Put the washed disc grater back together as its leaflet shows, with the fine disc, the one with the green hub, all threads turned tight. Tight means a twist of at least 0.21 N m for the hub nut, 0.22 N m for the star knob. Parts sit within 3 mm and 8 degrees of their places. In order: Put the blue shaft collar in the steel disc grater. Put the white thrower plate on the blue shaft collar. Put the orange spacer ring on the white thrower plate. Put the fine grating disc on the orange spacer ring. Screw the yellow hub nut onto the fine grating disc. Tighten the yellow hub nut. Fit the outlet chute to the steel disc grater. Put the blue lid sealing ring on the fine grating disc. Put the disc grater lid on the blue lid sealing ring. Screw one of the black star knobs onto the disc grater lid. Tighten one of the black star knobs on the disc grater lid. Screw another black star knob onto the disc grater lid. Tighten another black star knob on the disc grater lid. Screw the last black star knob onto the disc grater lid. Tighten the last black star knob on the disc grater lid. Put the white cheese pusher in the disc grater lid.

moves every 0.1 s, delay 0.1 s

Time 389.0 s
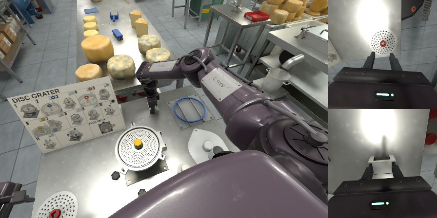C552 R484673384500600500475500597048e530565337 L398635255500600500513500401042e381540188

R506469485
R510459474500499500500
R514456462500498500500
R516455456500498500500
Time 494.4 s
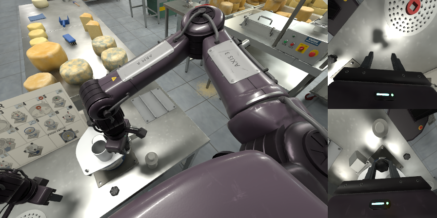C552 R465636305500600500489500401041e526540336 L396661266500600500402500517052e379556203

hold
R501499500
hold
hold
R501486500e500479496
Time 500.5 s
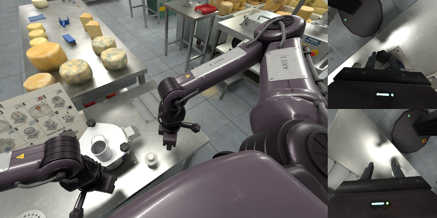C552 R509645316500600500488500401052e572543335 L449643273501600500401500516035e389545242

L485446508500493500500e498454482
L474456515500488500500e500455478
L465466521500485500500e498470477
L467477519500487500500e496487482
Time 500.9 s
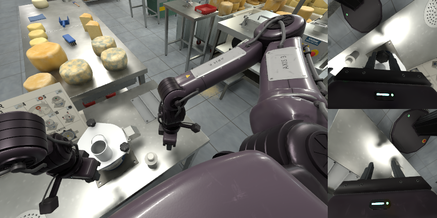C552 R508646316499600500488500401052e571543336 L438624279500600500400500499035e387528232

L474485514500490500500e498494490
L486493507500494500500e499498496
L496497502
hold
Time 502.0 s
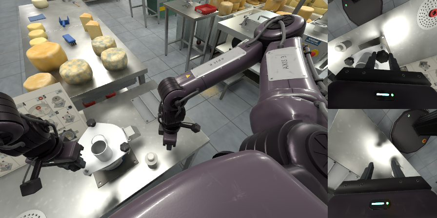C552 R509646316499600500488500401052e572543335 L432620283501600500401501490035e387527229

hold
hold
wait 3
L500511499
L501522499500500501500
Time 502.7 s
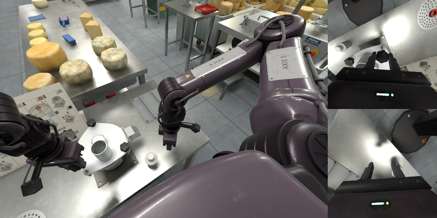C552 R509646316499600500488500401052e572543335 L432622284501600500401501490035e387528230

L501523499
L500518500
L500514499
L501511498
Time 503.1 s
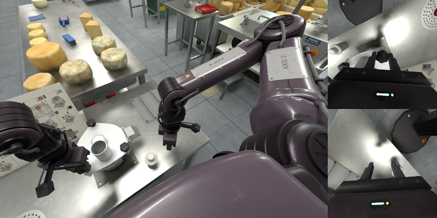C552 R509646316499600500488500401052e572543335 L432631284500600500401500490035e387533233

L501509498
L500508499
hold
hold
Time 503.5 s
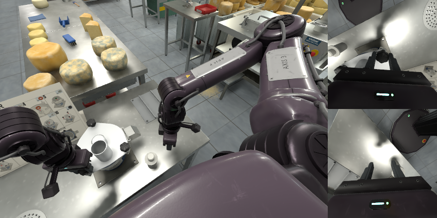C552 R508646316499600500488500401052e572543335 L432634284500600500401500490035e387534234

L500501499500523500500e502496502
L500502499500546500500
L500502499500554500500e504491503
L500502499500555500500
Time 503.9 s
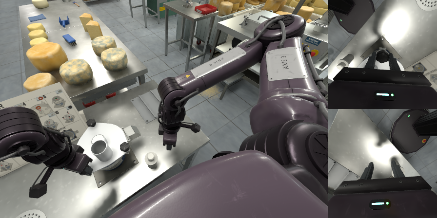C552 R508646316499600500488500401052e572543336 L432634284500600500409500542035e388531235

L500502499500555500500e506490504
L500502499500555500500
L500502499500556500500
L500502499500556500500e506490505
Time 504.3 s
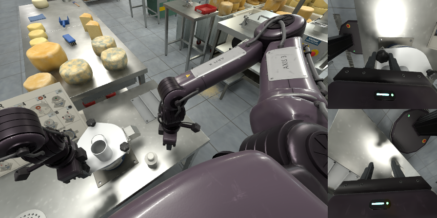C552 R508645316499600500488500401052e572543336 L432634284500600500470500595035e390527236

L500502499500555501500
L500502499500555501500
L500502499500555500500
L500502499500556500500e502499502
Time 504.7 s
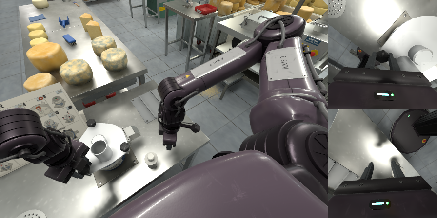C552 R508646316499600500488500401052e571543336 L432634284500600500549500587035e392523237

L500502499500556500500
L500502499500555500500e499503501
L500502499500555500500
L500502499500555500500e502499503
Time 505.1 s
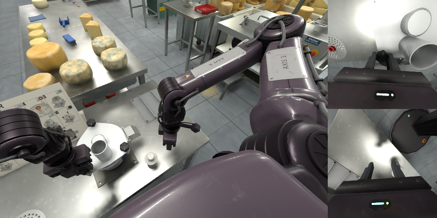C552 R508646316499600500488500401052e571543336 L432634284500600500595500532035e392523237

L500502499500556501500e500503502
L500502499500556500500
L500502499500555500500e499504501
L500502498500555501500
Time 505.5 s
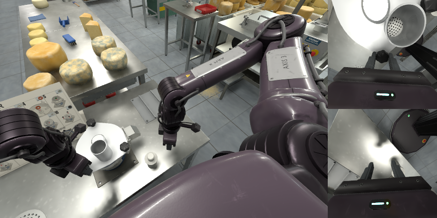C552 R508645316499600500488500401052e572543336 L432634284500600500582500443035e392522237

L500502498500555500500e501499502
L500502499500555500500e499504502
L500502498500555500500
L500502498500555500500
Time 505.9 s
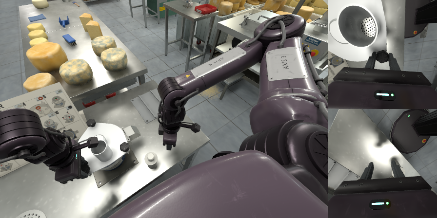C552 R508646316499600500488500401052e572543336 L432634284500600500514500401035e392522237

L500502498500556501500
L500502499500552500512
L500502499500532500500
L500502499500512500500
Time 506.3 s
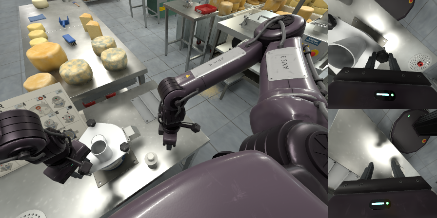C552 R508646316499600500488500401052e571543336 L432634284500600500449500414035e395519238

hold
hold
hold
hold
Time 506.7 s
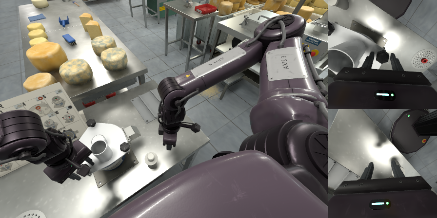C552 R509646316499600500488500401052e572543335 L432635284500600500446500416047e395519238

hold
hold
hold
L500499499500476500500
L500499499500451500500
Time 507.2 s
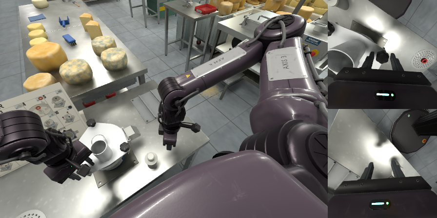C552 R509646316499600500488500401052e572543335 L432635284500600500450500413047e394520238

L500500499500443500500e493511498
L500500498500443500500
L500499498500442500500
L500499499501442500500
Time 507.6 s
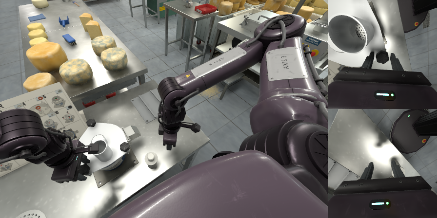C552 R509645316499600500488500401052e572543335 L432635284500600500533500406047e391525236

L500500499501443500500e496509499
L500500498500443500500
L500500499500443500500
L500500499500442500500
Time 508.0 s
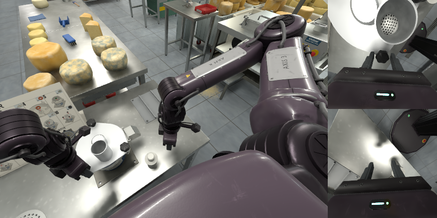C552 R509646316499600500488500401052e572543335 L432635284500600500593500464047e389530235

L500499499500442500500
L500499499500442500500e497510500
L500500499500443500500
L500500499500443500500e497509499
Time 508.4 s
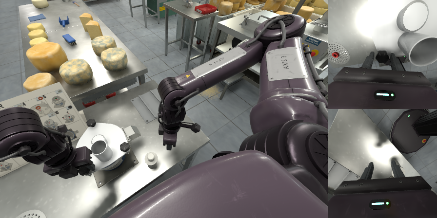C552 R509646316499600500488500401052e572543335 L432635284500600500587500549047e387535234

L500500498500442500500
L500499498500442500500
L500499499500443500500e498506499
L500500499500443500500e502496502
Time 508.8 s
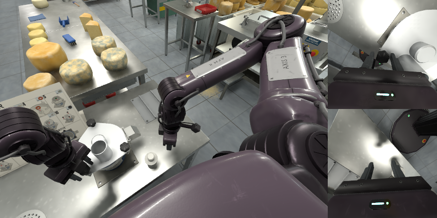C552 R509646316499600500488500401052e572543335 L432635284500600500529500596047e386538233

L501500499500442500500
L501499499500442500500e500503501
L500499499500442500500e501499502
L499499499500443500500e502497502
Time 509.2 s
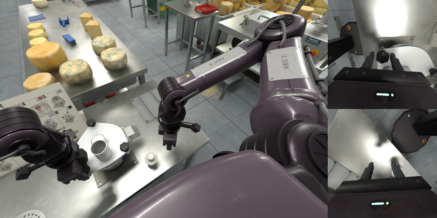C552 R509645316499600500488500401052e572543335 L432635284500600500436500577047e386537234

L500500499500443500500
L501500498500446500460e499507500
L500500498500466500460
L500499499500489500460
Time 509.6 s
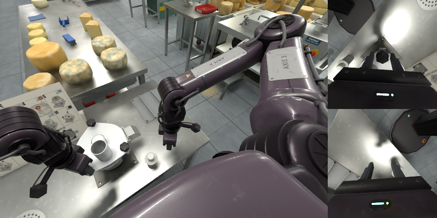C552 R509645316499600500488500401052e572543335 L432635284500600500400500508047e385539233

hold
L500499499500500500466
hold
hold
hold
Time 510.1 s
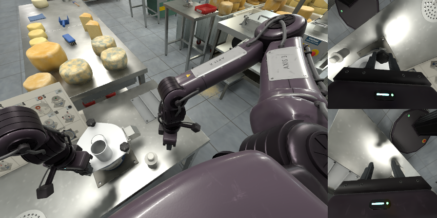C552 R509645316499600500488500401052e572543335 L432635284500600500400500504033e385539233

L500499499500524500500
L500499499500549500500
L500499499500557500500e503490503
L500499499500557500500
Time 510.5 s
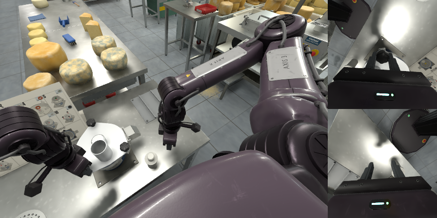C552 R509645316499600500488500401052e572543335 L432635284500600500418500557033e386537234

L500499499500558500500e504489503
L500499499500558500500
L500499499500558500500
L500499499500557500500e504491503
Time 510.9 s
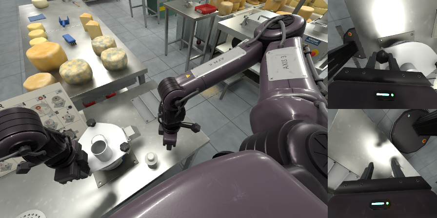C552 R509646316499600500488500401052e572543335 L432635284500600500492500600033e387533235

L500500498500557500500
L500500498500558500500e506488504
L500500498500558500500
L500500498500558500500
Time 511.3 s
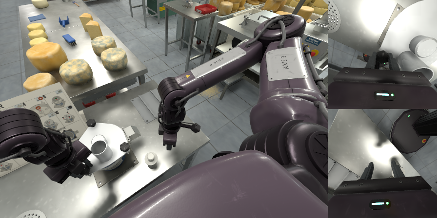C552 R509646316499600500488500401052e572543335 L432635284500600500571500571033e389528236

L500500498500558500500e507489504
L500500498500558500500
L500500498500557500500
L500500498500557500500e501499502
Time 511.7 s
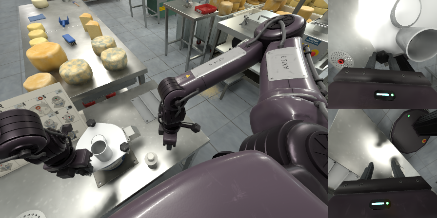C552 R508646316499600500488500401052e572543335 L432635284500600500600500491033e392523237

L500500498500558500500
L500500498500558500500e500501501
L500500498500558500500
L499500498500557500500e501500501
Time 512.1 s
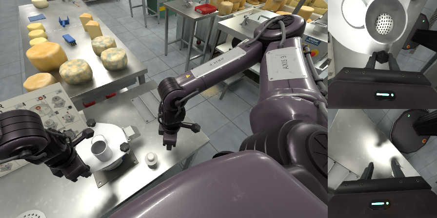C552 R509646316499600500488500401052e572543335 L432635284500600500566500425033e392523237

L499500498500558500500e498504500
L499500498500558500500
L499500498500557500500
L499500498500553500514
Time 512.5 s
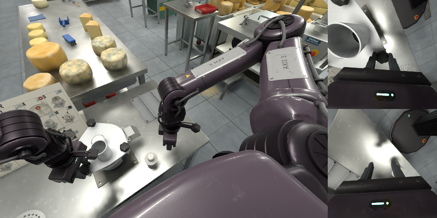C552 R508646316499600500488500401052e572543335 L432635284500600500474500403033e393522237

L499500499500534500500
hold
hold
L500499499
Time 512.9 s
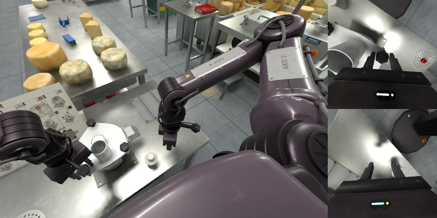C552 R509646316499600500488500401052e572543335 L432635284500600500447500415047e394520238

hold
hold
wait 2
L500500499500477500500
L500500499500453500500
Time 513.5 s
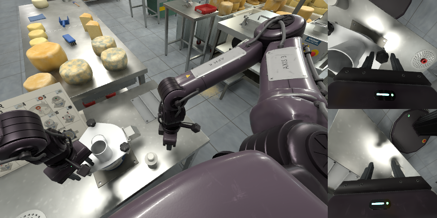C552 R509646316499600500488500401052e572543335 L432635284500600500451500413047e394521238

L500500498501445500500e494511498
L500499499501445500500
L500499499500444500500
L500500499500444500500
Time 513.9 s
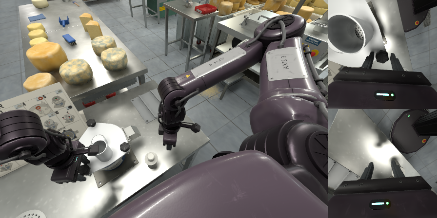C552 R509646316499600500488500401052e572543335 L432635284500600500531500405047e391526236

L500500499500445500500e495511499
L500499499500444500500
L500499499500444500500
L501500498501444500500e497509499
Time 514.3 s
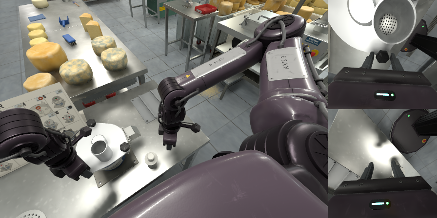C552 R509646316499600500488500401052e572543335 L432635284500600500592500460047e388531235

L501500499501444500500
L500500499500445500500
L500499499500444500500
L500499499500444500500e498508500
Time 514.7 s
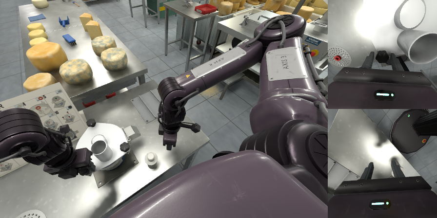C552 R509646316499600500488500401052e572543335 L432635284500600500591500542047e386536234

L500500499500444500500
L500500499500444500500
L500500498500445500500e499506500
L500499498500445500500e502496502
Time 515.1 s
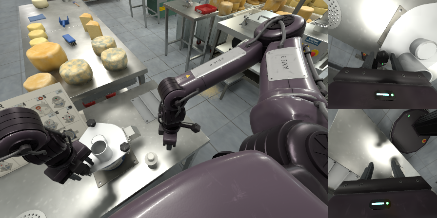C552 R509646316499600500488500401052e572543335 L432635284500600500529500596047e386539234

L501499499500444500500
L501499499500444500500e499504500
L500500499500444500500e501497501
L500499499500444500500e502495502
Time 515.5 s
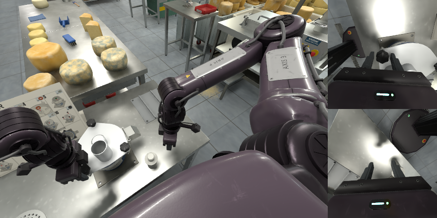C552 R509646316499600500488500401052e572543335 L432635284500600500448500585047e386538234

L500499499500444500500
L501500499500444500500e500501501
L500500498500444500500e501497501
L500499498500449500460
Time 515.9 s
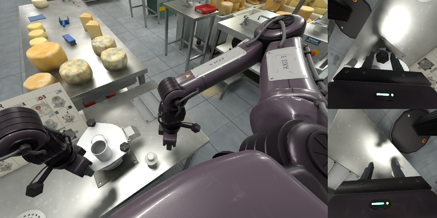C552 R509645316499600500488500401052e572543335 L432635284500600500401500517047e386537234

L500499499500468500460
L499500499500488500460
hold
L501500499501500500464
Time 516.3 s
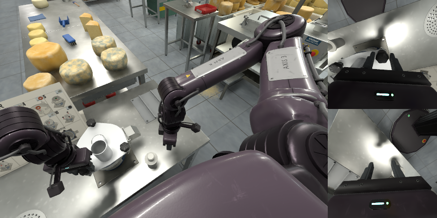C552 R509645316499600500488500401052e572543335 L432635284500600500403500477034e386539234

hold
L500499499500501500500
hold
hold
